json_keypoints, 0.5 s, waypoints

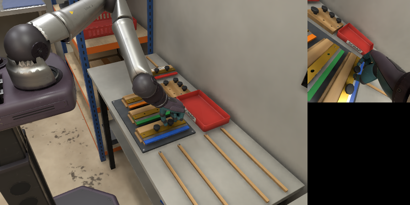R 465 -117 906, 0 0 -100, 100 0 0, 17, tips 14 25 125, 17 67 125, 6 45 69, -10 42 61, -22 40 56. Base. Camera 76 -731 1552, 36 71 -61, 89 -46 0
{"arm": {"points": [464.6, -117.4, 1025.9, 446.3, -117.1, 905.9, 483.3, -117.1, 906.0], "thumb": [13.6, 24.6, 124.7], "index": [16.5, 67.5, 125.2], "middle": [6.3, 45.4, 69.2], "ring": [-9.5, 42.2, 61.4], "little": [-21.8, 40.1, 56.4]}, "base": [0.0, 0.0, 0.000]}

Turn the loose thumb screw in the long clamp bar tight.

{"arm": {"points": [464.8, -117.6, 1025.8, 454.9, -117.4, 905.8, 474.9, -117.4, 905.8], "thumb": [4.5, 39.5, 124.3], "index": [26.6, 52.6, 123.8], "middle": [6.3, 45.4, 68.4], "ring": [-9.6, 42.1, 60.6], "little": [-21.6, 40.2, 56.6]}}
